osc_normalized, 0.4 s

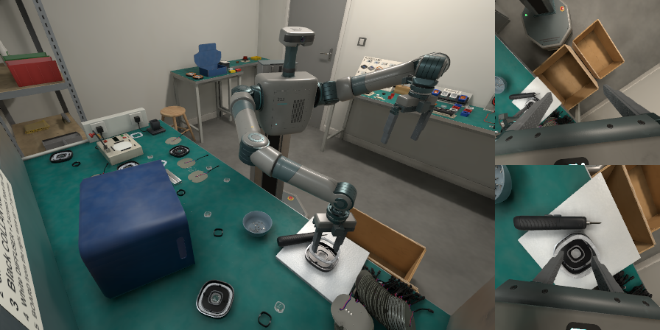R 751 -70 68, -1 0 -100, 18 98 -1, 69. L 563 276 392, 0 0 -100, 0 100 0, 128. Base. Camera 1222 -496 825, -80 20 -57, 23 97 2

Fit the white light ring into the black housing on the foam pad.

[0.000, 0.000, 0.000, 0.000, 0.000, 0.000, -0.13, -0.001, -0.003, 0.001, 0.000, 0.000, 0.000, -1.00, 0.000, 0.000, 0.000]
